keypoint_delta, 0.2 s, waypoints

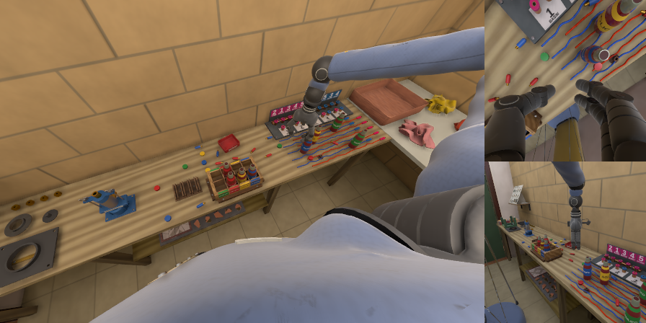R 299 708 623, 0 100 0, 93 0 -36, 35, tips 0 -29 176, 15 28 178, -15 29 178. Base. Head -15 57. Camera 1723, 0 84 54, 100 0 0

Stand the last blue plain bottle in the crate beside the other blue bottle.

R579502531498500503506499499t500500500i500500500m500500500 B500500500
